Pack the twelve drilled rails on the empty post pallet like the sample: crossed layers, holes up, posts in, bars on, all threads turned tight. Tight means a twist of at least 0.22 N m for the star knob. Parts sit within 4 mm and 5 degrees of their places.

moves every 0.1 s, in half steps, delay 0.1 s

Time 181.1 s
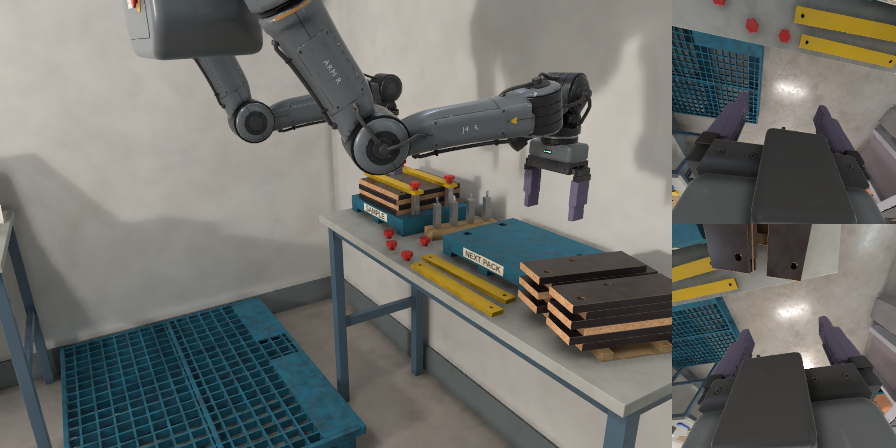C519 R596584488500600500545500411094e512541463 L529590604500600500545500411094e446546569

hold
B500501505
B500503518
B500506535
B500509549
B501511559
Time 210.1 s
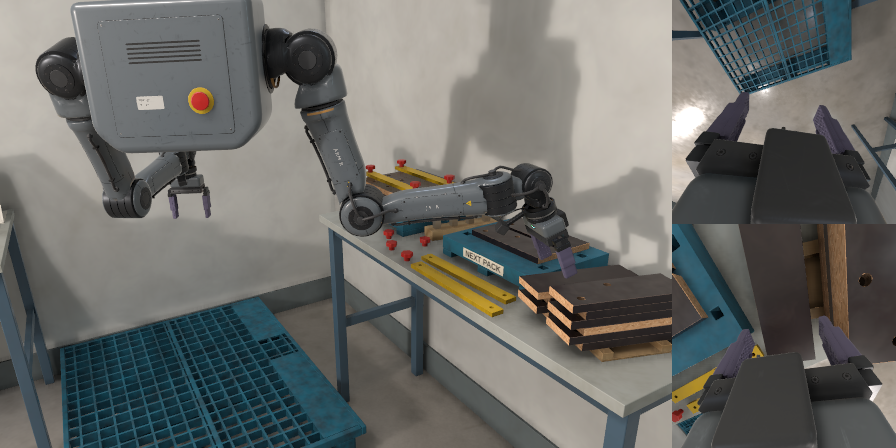C519 R618630526537593506516500401094e509592529 L377633654500600500600500494094e365590565

hold
R510504501499500502500
R520508503501500504500
R537512504499500508500
R551518506499500510500
R555520506498502512500
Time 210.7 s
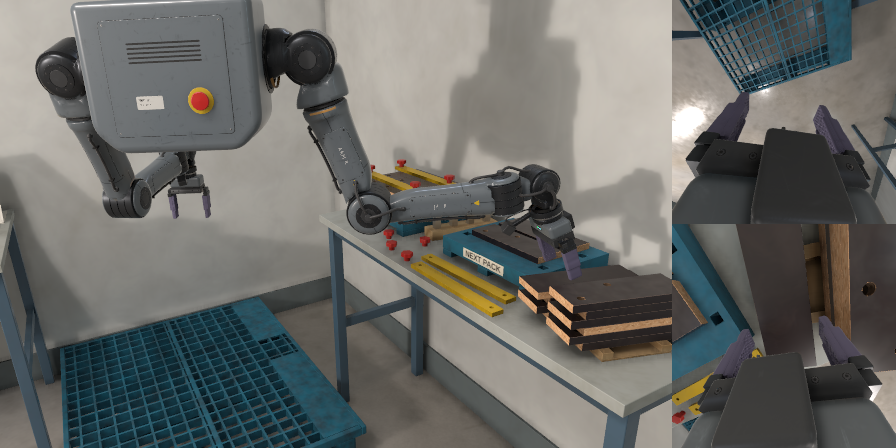C519 R623632526533594505516500401094e518589527 L377633654500600500600500494094e365590565

R549522506498502512500
R534524505
R518524504499500502500
R504524501
R500520500
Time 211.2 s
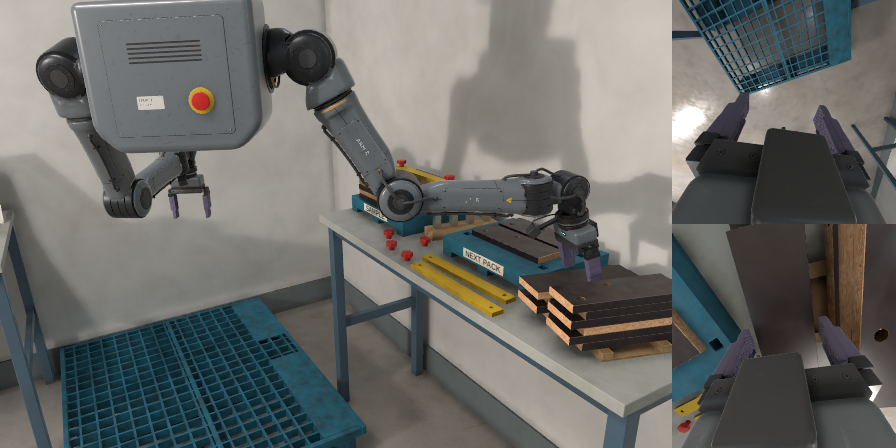C519 R633639528526597504515500401094e529583525 L377633654500600500600500494094e365590565

R500514500500500500500
R500510500
hold
hold
R500500500500500500484
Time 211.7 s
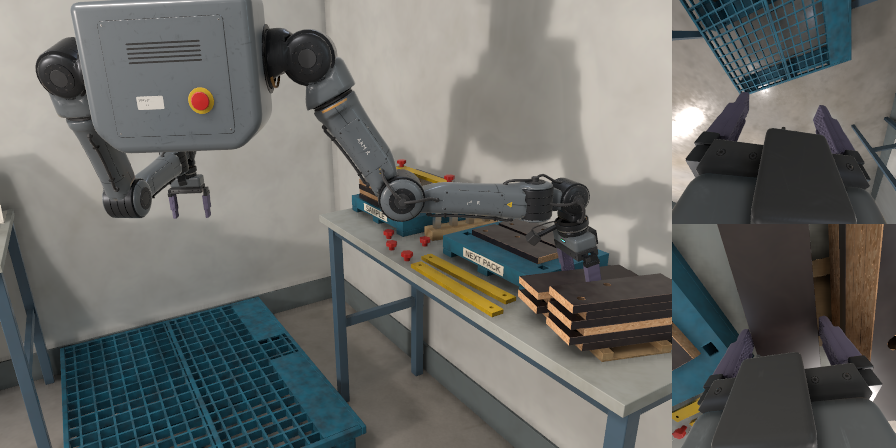C519 R633642528526597504515500401094e529583524 L377633654500600500600500494094e365590565

hold
hold
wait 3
R500498500500500500490
R500492500
R500484500500498500500
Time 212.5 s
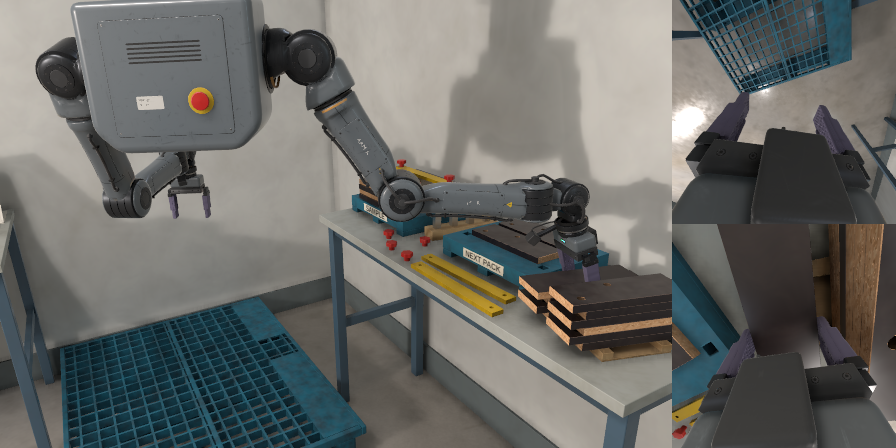C519 R633641528526597504515500401088e529583524 L377633654500600500600500494094e365590565

R498476506500494500500
R493472515500488500500
R485474525500478500500
R480480533500472500500
R478488539500468500500
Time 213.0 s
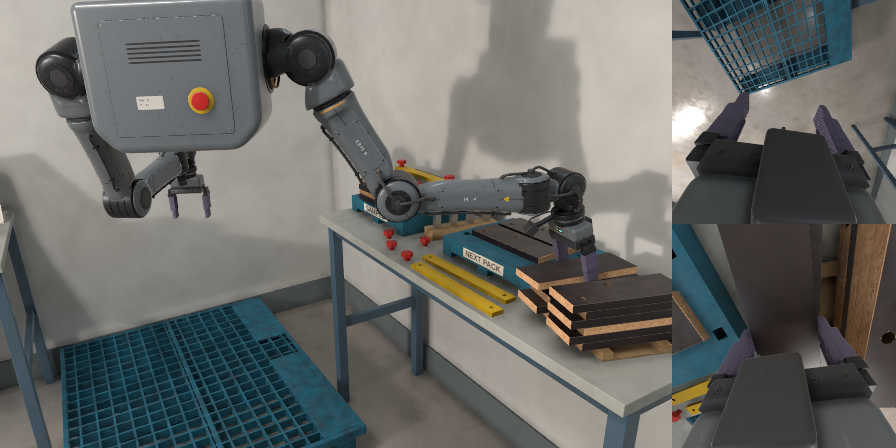C519 R630635533525597508530500405088e526585527 L377633654500600500600500494094e365590565

R478492541500464500500
R475496542502464501500
R473496542502464501500
R473498544500462500500
R475498542500464500500
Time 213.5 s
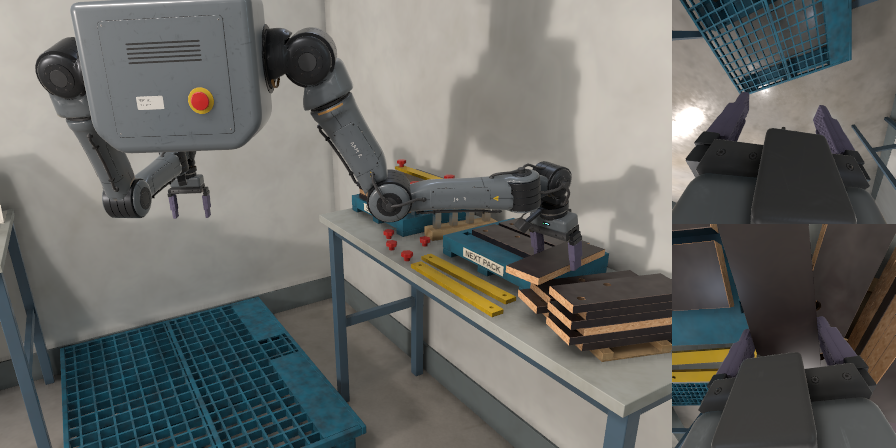C519 R622634544521597516562500421088e523586534 L377633654500600500600500494094e365590565

R475498542500464500500
R475498542502464501500
R473498542502464501500
R473500542500464500500
R474502540500464500500
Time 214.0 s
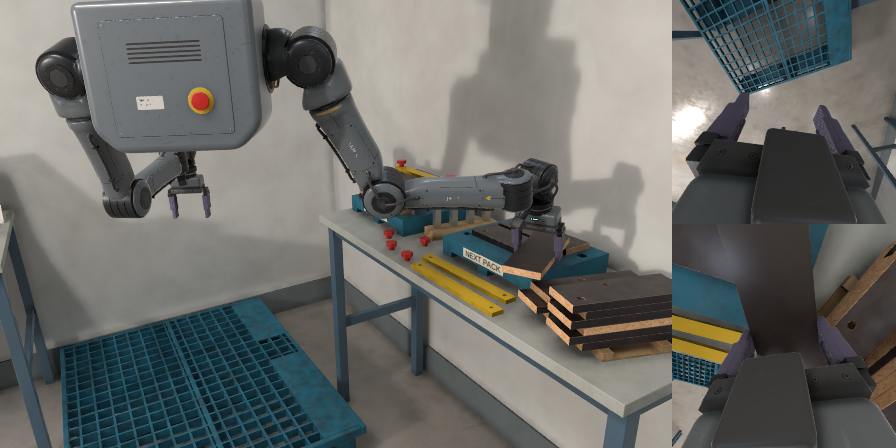C519 R615634556514597522585500447088e521586541 L377633654500600500600500494094e365590565

R476502540500464500500
R475502542500464500500
R473502542500462500500e506494521
R474504540500462500500
R476504539500464500500
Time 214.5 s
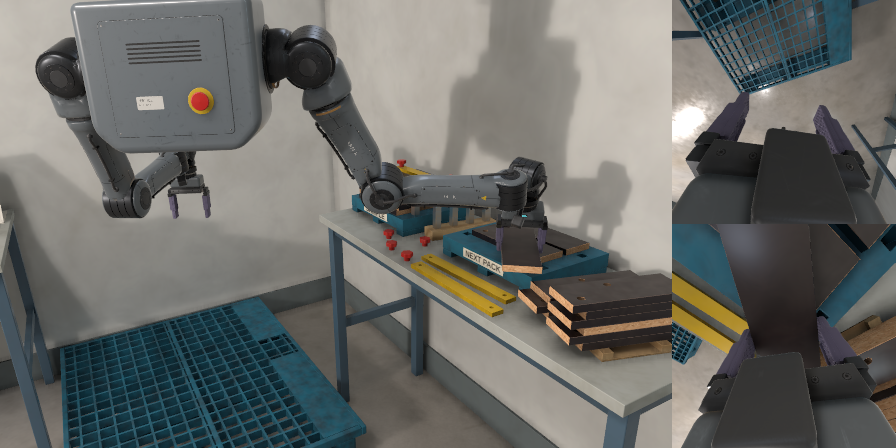C519 R608636567505597525598500481088e521585547 L377633654500600500600500494094e365590565

R474504540502464501500
R473506542502464501500
R474508540500464500500
R474508540500464500500
R474506540500464500500
